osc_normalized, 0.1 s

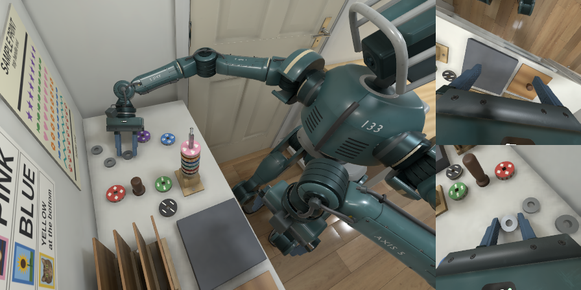R 604 -400 19, 36 61 -70, 85 -52 -1, 40. L 435 84 167, 0 0 -100, 0 100 0, 110. Base. Camera 680 88 637, -46 -44 -77, -79 60 13

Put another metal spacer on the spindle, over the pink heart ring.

[0.000, 0.000, 0.000, 0.000, 0.000, 0.000, 0.53, 0.000, 0.000, 0.000, 0.000, 0.000, 0.000, -1.00, 0.000, 0.000, 0.000]
